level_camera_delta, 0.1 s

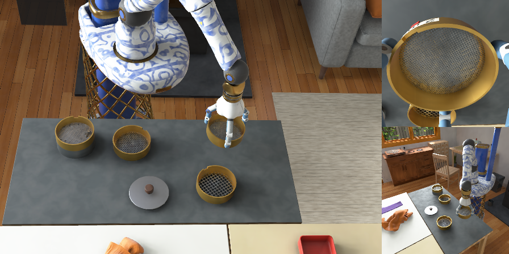R 212 1351 1176, 1 100 -2, 87 -1 -49, 118, tips 0 -70 148, 57 33 147, -57 32 147. Base. Camera 1441, 5 75 66, 100 -7 0

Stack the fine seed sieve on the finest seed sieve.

R441476497501507501485t500509501i486492501m515492501 B500500500
